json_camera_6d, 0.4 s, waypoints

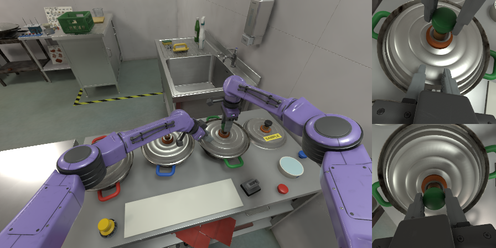R 188 8 753, 1 72 70, 9 69 -71, 38. L 106 58 756, 63 35 70, 38 64 -66, 30. Base. Camera 682, 0 -72 -70
{"right": {"position": [0.188, 0.008, 0.753], "rotation": [0.996, -0.063, 0.057, 0.085, 0.694, -0.715], "gripper": 0.038}, "left": {"position": [0.106, 0.058, 0.756], "rotation": [0.681, -0.681, -0.269, 0.382, 0.644, -0.663], "gripper": 0.030}, "base": [0.000, 0.000, 0.000]}

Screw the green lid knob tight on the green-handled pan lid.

{"right": {"position": [0.187, 0.008, 0.755], "rotation": [0.904, 0.296, -0.309, -0.428, 0.630, -0.648], "gripper": 0.028}, "left": {"position": [0.106, 0.064, 0.762], "rotation": [0.687, -0.678, -0.261, 0.381, 0.643, -0.664], "gripper": 0.030}, "base": [0.000, 0.000, 0.000]}
